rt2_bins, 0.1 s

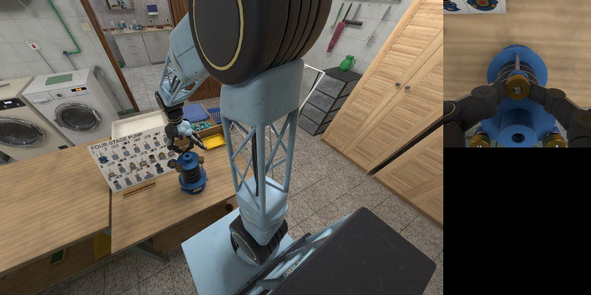R 548 66 1067, -1 0 -100, -13 -99 0, 21, tips 0 -23 175, 30 99 174, 0 22 177, -30 103 173. Base. Camera 7 162 1631, 58 -35 -73, -51 -86 0

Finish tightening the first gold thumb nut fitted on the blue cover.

0 128 128 128 127 127 106 247 128 128 128 128 128 128 128 128 128 128 128 128 128 128 128
